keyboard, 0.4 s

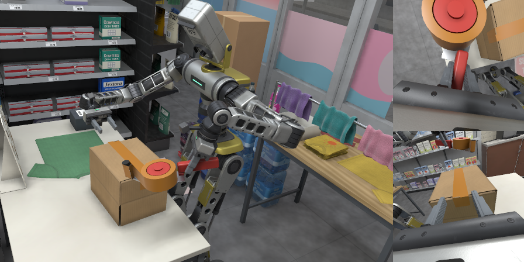R -286 718 1322, 61 18 -77, -78 0 -62, 56. L 50 631 960, -33 94 -3, -10 0 99, 22. Base. Camera 956, 5 46 89, 99 -12 0

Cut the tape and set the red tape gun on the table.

L> d7 f16 s18 q3 x22
